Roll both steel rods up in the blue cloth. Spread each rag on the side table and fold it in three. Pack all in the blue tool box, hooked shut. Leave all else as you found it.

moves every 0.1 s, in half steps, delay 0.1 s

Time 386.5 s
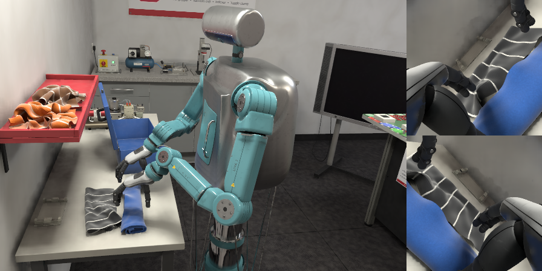C522 R440677554491600497406491468088t515495625i521598625m504598626e487641633 L448677512491600500600509505088t515505625i521402625m504402625e529645464

R500500500
hold
R500504500501500498500 L499504502501500498500
R499512497502500496500 L500512504500500496500
R498522495502500495500 L499520506501500494500
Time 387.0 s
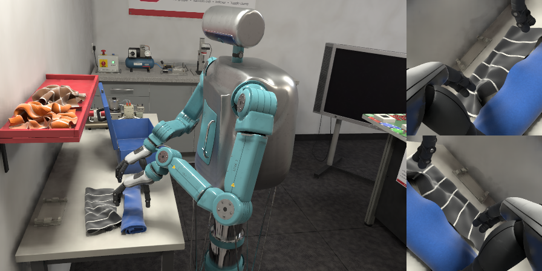C522 R440677554492600498406492468088t515495625i521598625m504598626e487641633 L448677512492600500600508505088t515505625i521402625m504402625e528645464

R498530495501500492500e494500493 L499528506500500491500
R500536496501500492500e494500493 L499536506500500491500
R499540497503500493500 L500542504501500494500
R498540499502500495500 L499540502500500496500
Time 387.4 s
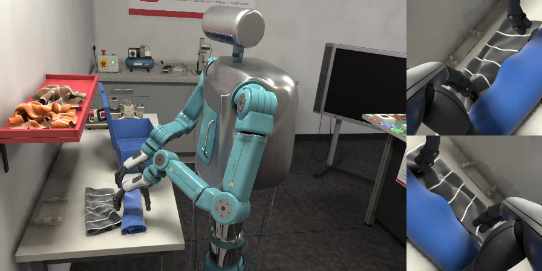C522 R439683553497600499405497468088t515495625i521598625m504598626e486642632 L448683514497600500600503505088t515505625i521402625m504402625e527646466

R500534500 L500534500
R502526501 L500524500501500498500
R500516500 L500516500
R500510500 L500510500
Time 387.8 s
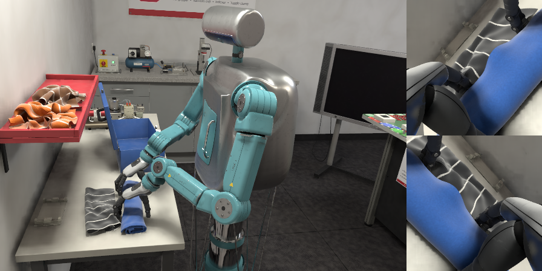C522 R440690553500600500405500468088t515495625i521598625m504598626e487642630 L448690514500600500600500505088t515505625i521402625m504402625e528646467

hold
hold
R500500500501500498500
Rt500502500i500495501m500497500 Lt500497500i500504500m500504500
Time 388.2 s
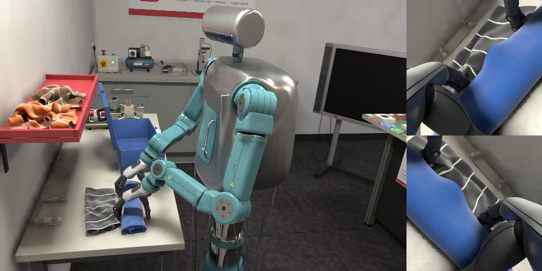C522 R439691553500600500405500468088t515495625i521598625m504598626e488643630 L448691514500600500600500505088t515505625i521402625m504402625e528646467

Rt500508500i500489501m500491500 Lt500491500i500510500m500509500
Rt500510499i500487500m500489499 Lt500489500i500512500m500512500
Rt500509500i500490500m500489500 Lt500489500i500512500m500512500
Rt500509500i500491500m500488500 Lt500490500i500512500m500512500
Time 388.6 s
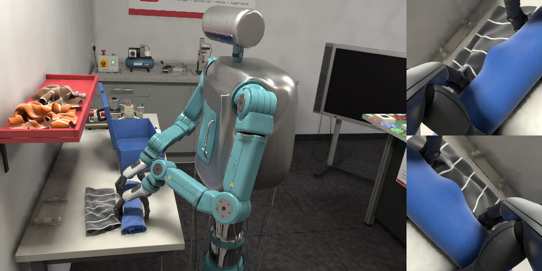C522 R440691553501600501405501468073t515502625i521588626m504591625e487643630 L448691514500600500600500505072t515497625i521411625m504410625e528646467

Rt500511500i500489500m500488500 Lt500490500i500512500m500512500
Ri500489500m500488500 Lt500490500i500511500m500512500
Rt500509500i500495500m500495500 Lt500490500i500505500m500505500
Rt500509500i500494500m500495500 Lt500490500i500506500m500505500
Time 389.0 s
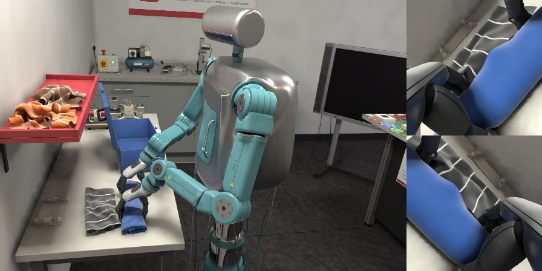C522 R439691553500600501405501468050t515513625i521578626m504577625e487643630 L448691514500600500600500505049t515487625i521423626m504424626e528646467

Rt500504499i500494499m500498499 Lt500495499i499506499m500503499
Rt501512498i500488498m500494499 Lt501487498i499512498m500506498
Rt501521496i499483496m500491498 Lt501478495i499517496m500510497
Rt501522496i499483496m500491498
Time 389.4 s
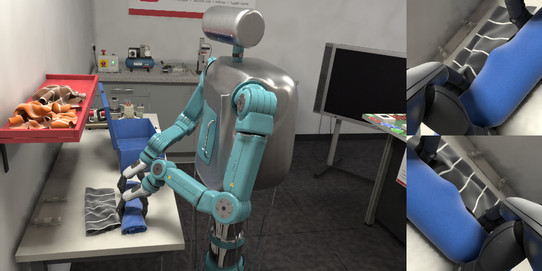C522 R439691553500600501405501468046t515514624i521575626m504575625e487643630 L448691514500600500600500505046t515486625i521425626m504426625e528646467

Rt501522496m500491498 Lt501478496i500516497
Rt501522496i500485497 Li500516497m500508498
Ri500485497m501493498 Lt501481496i500515497m500508498
hold
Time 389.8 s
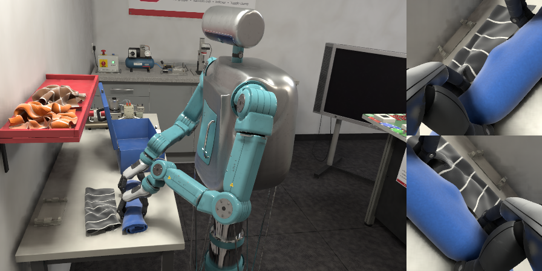C522 R440692553501600501405501468039t515517624i521571625m504571625e487643630 L448692514500600500600500505037t515481624i521429625m504430625e528646467

hold
Rt501521496m500493499 Lt501482497
Lt501484497i499513497m501506499
R500496500m500493498 Li499512498
R500494500 L500492500t501486498i499511498
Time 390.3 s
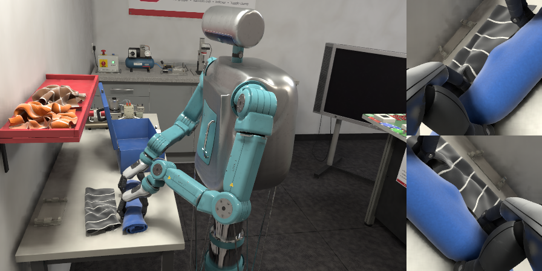C522 R439692553500600501405501468038t515517624i522571625m504570625e487643630 L448692514500600500600500505036t515481624i521429625m504431625e528646467

Rt501520496i499486497 Lt501487498m500505499
Rt501519496i499487497m500494498 Lt500488499i499510498
Rt501519497 Lt500490499i500509498m500504499
Rt501518497 Lt500491499i500508499
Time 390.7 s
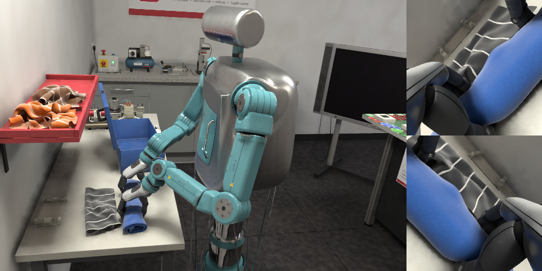C522 R439691553500600501405501468038t515517624i521571625m504570625e487643630 L448691514500600500600500505037t515483624i521429626m504431625e528646467

R502496501 Lt500491499i500507499
R502492501 L502492501t500492499m500503499
R502486501t501518497i499488498 L502486501
R503478499m500495499 L502478501t500493499i499506499
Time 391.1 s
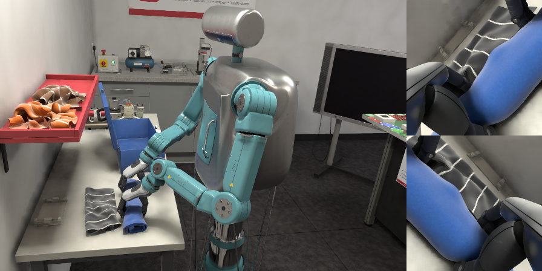C522 R440691553500600501405501468039t515517624i521571625m504570625e487643630 L448690514500600500600500505038t516483625i521429626m504431626e528646467

R503470499t501517497 L502470501
R502464501 L503464499e491494492
R502462501497498501500t501516497i500488497 L504462500t500492499i500507499e491494492
R502468501t501515498i500489498 L504466502t500491499e491496496
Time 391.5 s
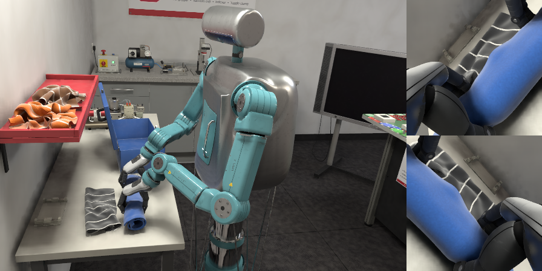C522 R440685553500600500405500468039t515517624i521571626m504570625e487642631 L448685514500600500600500505039t515484624i521429626m504431626e527646466

R502474501500500500500 L502472501
R502478501t501515498 L502478501
R503484499 L501486498t500492499
R503490499t501515498 L500490500
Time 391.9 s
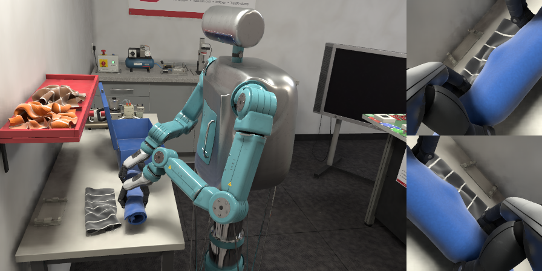C522 R440680553500600500405500467039t515516624i521571626m504570625e486641631 L448680514500600500600500505039t516484624i521429626m504431626e526645466

L500494500
R500496500t501514498 Li500506498
Ri499490498
Li500506499
Lt500490499i500507499m500504499
R502498501i500490498 Lt500487498i499509498
R502500501 L502500501
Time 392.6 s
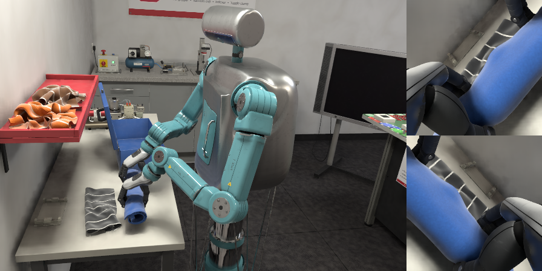C522 R440680553500600500405500467040t515516624i521571626m504570625e485641631 L448680514500600500600500505039t516484624i521429626m504431625e526645466

Lt500489499i500508499
Li500507499
Lt500490499
Lt500491499
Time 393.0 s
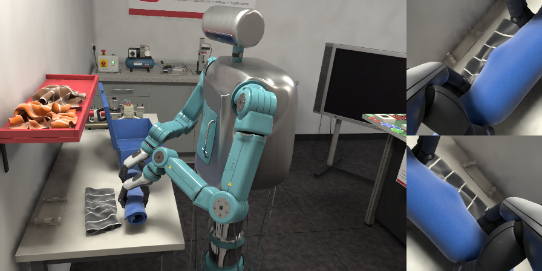C522 R440680553500600500405500467039t515516624i521571626m504570625e485641631 L449680514500600500600500505038t515484624i521429626m504432626e526645466

Lt500492499i500506499m500503499
hold
Lt500493499i500505499
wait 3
Lt500492499i500506499
Lt500491499
R498496499t501517497i499488497 L498494499t500489499i500508498m501504499
R492488499t501522496i499485496m501493498 L493488497t501483497i499512497m501506498
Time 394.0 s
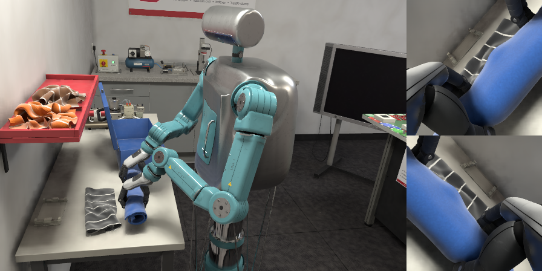C522 R440680553500600500405500467039t515516624i521571626m504570625e485641631 L449680514500600500600500505039t516485624i521429626m504432626e526645466

R484480497t501523496 L485480495t501478496i499514496m500507497
R474472495499500502500i500485496 L475472493499500502500
R464468493 L466466492m500506498
R458470490499500502500 L458468490499500502500
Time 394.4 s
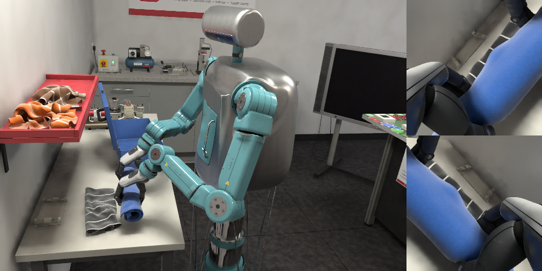C522 R436676552499600499405499467038t515517624i521570625m504569625e483641630 L444676513499600500600501505036t516483624i521431625m504433625e523645466

R453474488t501522496e468486484 L453474488
R450484489498500504500t501521496i499486497e470486484 L449484486500500504500
R448492488e474488484 L448492488
R448498488498500504500e477490483 L447496487500500504500
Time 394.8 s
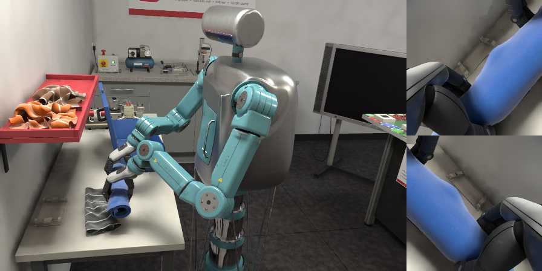C522 R426673550498600499405497468038t515517624i522570625m504569625e477638626 L434673510498600500600502505036t516483624i521431625m504433625e516643467

R444496488498500505500e477488483 L445494487499500506500
R444496488498500505500t501520496i499486497 L445496487499500506500t501480496
R444496488498500505500 L443496486499500506500
R442496488 L443496486
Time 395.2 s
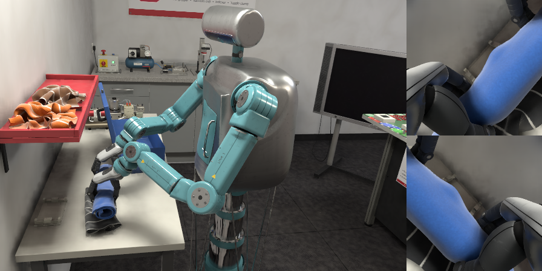C522 R414673547495600498405494468038t515516624i522570626m504569625e472636622 L422673508495600499600505505036t516483624i521431625m504433625e509640468

R442496488498500505500i499487497 L442494488500502504500
R442496488499498506500m500494498 L442494488501500507500t501481497
R444496488499498506500 L445494487501500507500
R444496488498500505500 L445496487499500506500
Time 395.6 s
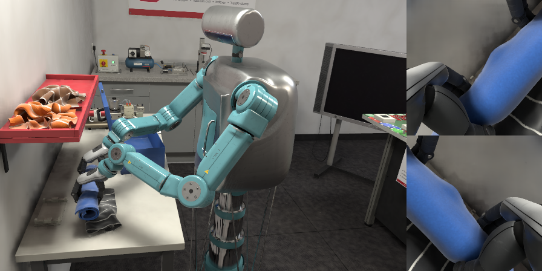C522 R401673544491600497406491467038t515517624i521570626m504569625e468633617 L410673505491600499599509505036t516483624i521431625m504433625e502637470

R444500488498500505500 L444498488499500506500
R442502488498500505500 L442502488499500508500i500512497
R439506489498500505500 L440506487500500509500t501482497
R440510487497500507500 L441510485501500507500
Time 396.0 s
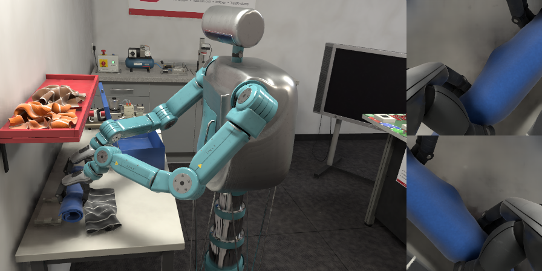C522 R389674541488599496406487468038t515516624i521570626m504569625e463630610 L397674502487599499599513505036t516483624i521431625m504433625e495633473

R444514488497500507500 L445514487499500506500
R451518492497500507500 L450516489499500508500t500482497
R459520493499500506500 L458520492499502508500
R472522494500500504500 L472522494
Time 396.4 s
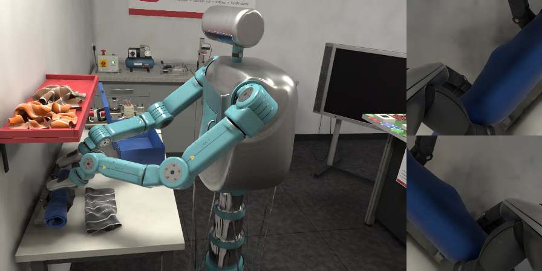C522 R377678539483598494407482468038t515516624i521570626m504569625e460626602 L385678500483599498598517505036t516483624i522431625m504433625e488627479

R482522496 L483522495501500503500
R490520498499500502500 L492518499
R494512499 L496510498
L498504499
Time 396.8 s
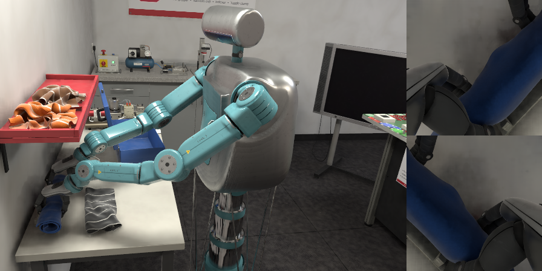C522 R373683538482598494407481468038t515516624i521570626m504569625e458623595 L382683499482598499598518505036t516483624i522431625m504433625e483624483

L500498500
hold
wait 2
R502498501 L502498501
R502502501 L502502501
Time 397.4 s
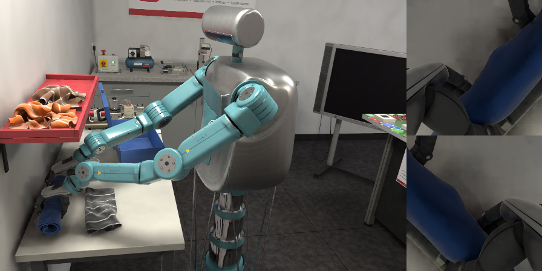C522 R373683538482598494407481468038t515516624i521570626m504569625e458623595 L381683499482598499598518505036t516483624i522431625m504433625e483623484

R502506501 L500504500
R500506500 L500504500
R500506500 L500504500
R500504500 L501504498
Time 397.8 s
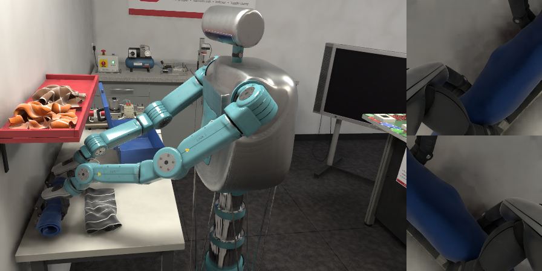C522 R373685538482598494407481468038t515516624i521570626m504569625e459623594 L381685499482598499598518505036t516483624i522431625m504433625e483623485

R502506501 L500504500
R502506501 L502506501
R502504501 L502504501
R500500500
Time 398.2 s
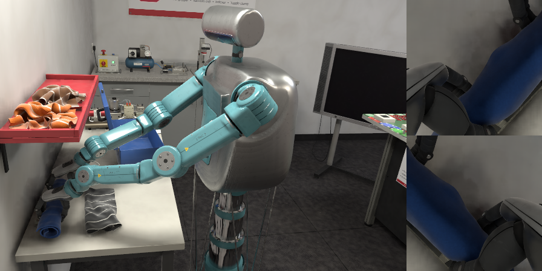C522 R373687538482598494407481468038t515516624i521570626m504569625e459622592 L381687499482598499598518505036t516483624i522431625m504433625e482622486

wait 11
Lt500483497
hold
hold
hold
hold
Lt500482497
hold
hold
hold
hold
hold
hold
hold
Lt500483497i499511497
hold
hold
Lt500482497i499512498
Li499512497
hold
hold
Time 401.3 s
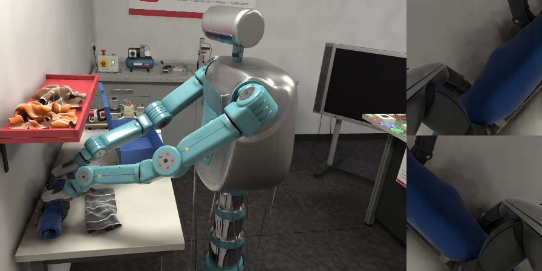C522 R373687538482598494407481468038t515516624i521570626m504569625e459622592 L381687499482598499598518505036t516483624i521430626m504433625e482622486

R502498501
R502500501 L500500500e497496497
L500502500e495494496
R500502500 Le495496496
hold
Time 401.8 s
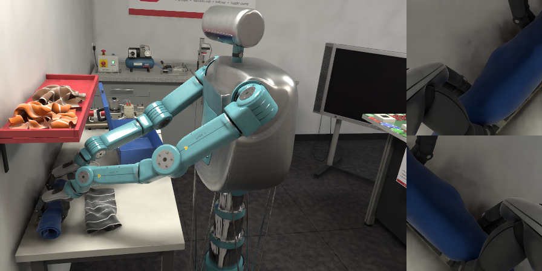C522 R373688538482598494407481468038t515517624i521570626m504569625e459622592 L381688499481598499598519505036t516483624i521431625m504433625e481621486

hold
hold
hold
R499500502t501517498i499490498m500497499 L500502500499500502500t500486498i500508498m500502499
R499498502t500503501i500504501m500509501 L498502499t500499501i500494501m500490501
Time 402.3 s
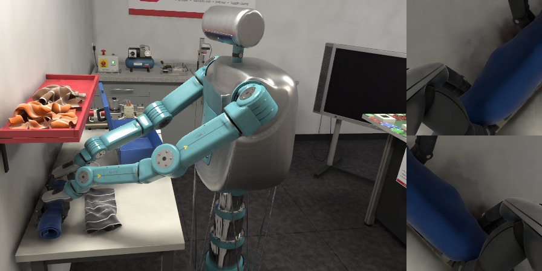C522 R373688538482598494407481468038t515517624i521570626m504569625e459622591 L381688499481598499598519505036t516483624i521431625m504433625e481621486

R499496502t500487501i500520501m500522501 L498498499t500514501i500479501m500478501
R497494501499500497500t500482500i500524500 L496494498t500519500i500475500m500480501
R498492499t499481499i500521498m500520499 L498494499t499520498i500478498m500477498
R500494500500500500500t500489499i500510498m500509499 L498496499502500501500t500510499i500490499m500488499
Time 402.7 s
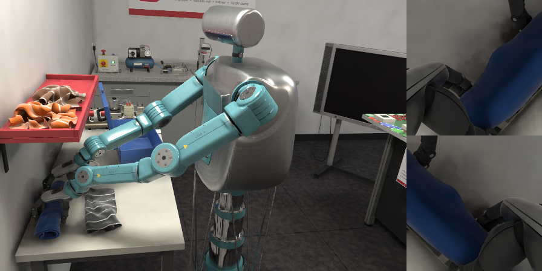C522 R373687538482598494407481468072t516503625i521591627m504589626e458622591 L381687499481598498598519505071t515496625i521409626m504413626e481621486

R500496500t500497499i500502499 L498498499i500498499m500494499
Lt500499500i500502500
L499498502
hold
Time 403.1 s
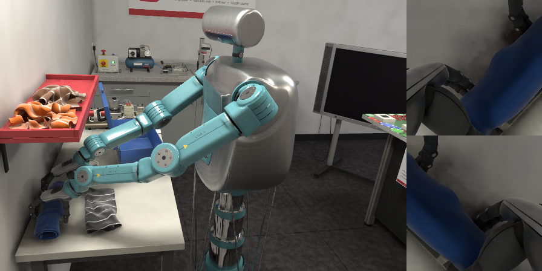C522 R373686538482598494407481468083t515498624i521596625m504596626e458622592 L380687499480598499598520505084t515503624i521404625m504404625e481620486

hold
hold
R498496499498500504500 L498496499498500504500
R496490498497500507500 L496490498499500506500
R496482498498500510500 L496482498500500511500
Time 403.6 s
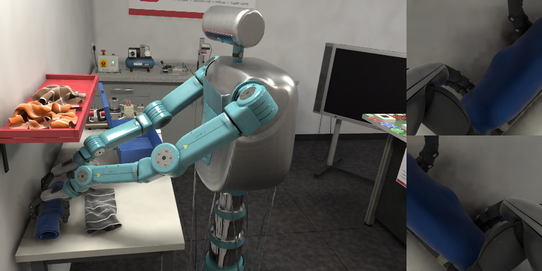C522 R373686538482598494407481468083t515498624i521596625m504596626e458622592 L380686499480598499598520505083t515502624i521404625m504404625e481621485

R496476498497500512500 L495474498499500513500
R496468498e498504525 L498468499
R498460499e491496525 L498460499500502500500
R500454500501500498500 L500456500
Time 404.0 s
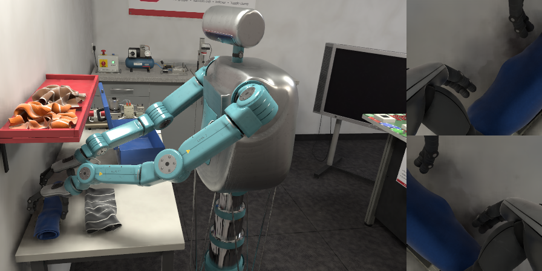C522 R371681538475596491409473469083t515498624i521596625m504596626e459624596 L379681498473596498596527505083t515502624i521404625m504404625e484624482

R502454501502500496500 L500452500500500496500e498490475
R502458501 L503458499e497490477
R502464501501500498500 L502464501
R503474499 L502474501501500498500
